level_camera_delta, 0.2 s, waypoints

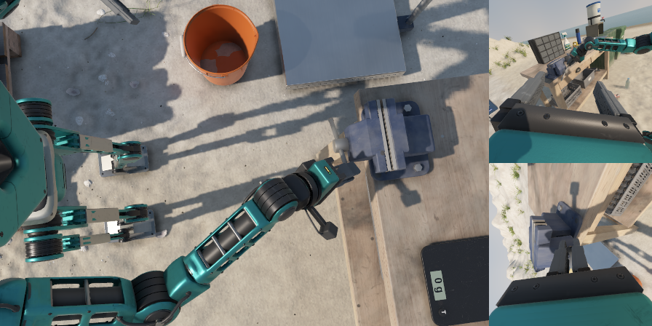R 214 868 82, 76 58 29, -39 76 -52, 12. L -173 726 388, 74 7 -67, -64 41 -66, 94. Camera 1831, 0 99 12, 100 0 0

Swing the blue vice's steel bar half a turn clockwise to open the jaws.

R501514496514511506488 L500500500
